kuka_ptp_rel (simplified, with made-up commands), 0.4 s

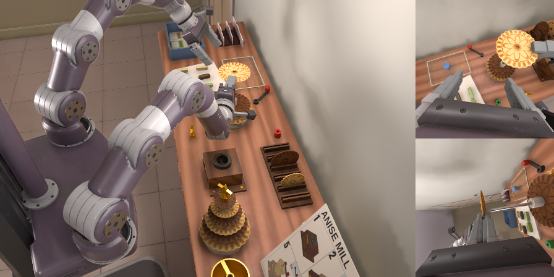R joints -29 61 5 89 -24 -69 -80, 585 201 211, 62 78 0, -1 1 -100, 4. L joints 30 39 14 71 -135 -50 -103, 590 357 226, 46 -36 -81, -69 -72 -8, 94. Torso joints 775. Base. Camera 96 -701 1035, 27 63 -73, 90 -43 -3

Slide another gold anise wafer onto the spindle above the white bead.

R: PTP_REL {A1 -0.06, A2 0.64, A3 0.12, A4 -0.59, A5 -0.19, A6 -0.15, A7 -0.04}
R: GRIP(8.8)
L: PTP_REL {A1 0.00, A2 -0.07, A3 0.02, A4 0.06, A5 0.02, A6 0.02, A7 -0.03}
